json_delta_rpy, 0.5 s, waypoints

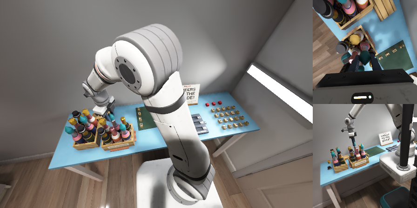R 409 345 233, 0 0 -100, 91 -42 0, 33. Base. Head -8 49. Camera 1 139 765, 65 -9 -75, -14 -99 0

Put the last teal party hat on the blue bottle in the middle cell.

{"arm": {"position": {"x": -0.1, "y": -1.0, "z": -12.6}, "rotation": {"roll": 0.1, "pitch": 0.0, "yaw": 0.0}}, "base": {"forward": -0.1, "left": 0.0, "turn_left": 0.0}}
